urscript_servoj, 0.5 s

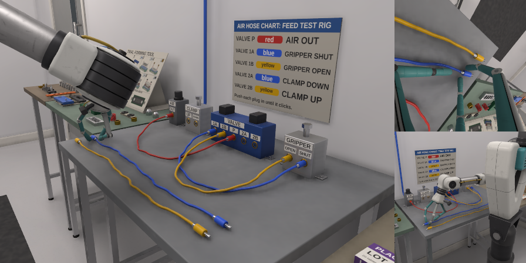R joints 49 41 -74 115 60 -65 -7, 508 -11 859, 11 42 -90, 22 87 43, 35, tips 0 -27 168, 19 11 199, -20 11 200. Torso joints 448. Base. Camera -113 -937 1227, 75 58 -31, 61 -79 -1
servoj([0.8562, 0.7109, -1.2998, 1.9989, 1.0480, -1.1411, -0.1234])
rq_move(204)
set_thumb([0.000, -0.027, 0.168])
set_index([0.019, 0.011, 0.199])
set_middle([-0.020, 0.011, 0.200])
set_torso([0.448])
set_base([0.000, 0.000, 0.0000])

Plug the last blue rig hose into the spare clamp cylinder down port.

rq_move(220)
set_thumb([0.000, -0.027, 0.167])
set_index([-0.013, -0.006, 0.185])
set_middle([0.013, -0.005, 0.186])
set_base([0.000, 0.000, 0.0001])
